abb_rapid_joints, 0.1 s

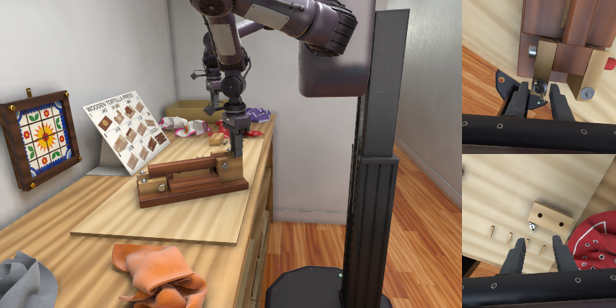R joints 120 53 -133 97 -69 15 -77, 496 -332 1008, 0 0 -100, 46 -89 0, 38. L joints 113 29 -128 129 -57 0 -145, 334 114 951, -1 0 -100, 53 -85 0, 31. Torso joints 797. Base. Camera 176 1091 1279, 17 -93 -32, -99 -16 -4
T_ROB_R: MoveAbsJ [119.9,52.5,-133.0,96.8,-69.4,15.3,-77.3], vmax, fine, tool0;
T_ROB_R: g_MoveTo 38.4;
T_ROB_L: MoveAbsJ [112.9,28.5,-128.3,128.8,-56.8,0.1,-144.9], vmax, fine, tool0;
T_ROB_L: g_MoveTo 30.5;
Set_torso [796.7];
Set_base [0.0,0.0,0.0];

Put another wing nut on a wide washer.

T_ROB_R: MoveAbsJ [115.3,49.7,-129.8,97.2,-68.2,13.3,-70.1], vmax, fine, tool0;
T_ROB_R: g_MoveTo 32.5;
T_ROB_L: MoveAbsJ [116.4,29.8,-126.0,130.7,-59.2,3.5,-142.2], vmax, fine, tool0;
Set_base [0.0,-0.1,0.0];
